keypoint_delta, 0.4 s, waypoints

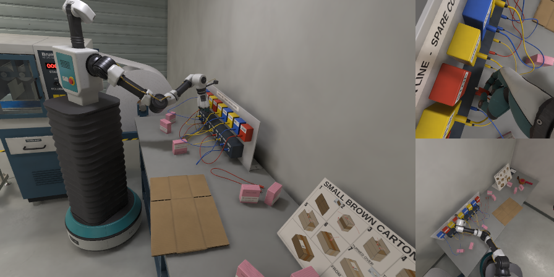R 49 567 1496, 16 77 62, 20 59 -78, 0, tips 19 36 106, 19 57 107, 6 43 66, -9 40 58, -20 38 54. Base. Camera 764, 4 47 88, 100 -9 0

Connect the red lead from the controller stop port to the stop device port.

R502502499499500500499500500t503525481i506475480m500500500r500500500l501500500 B500500500
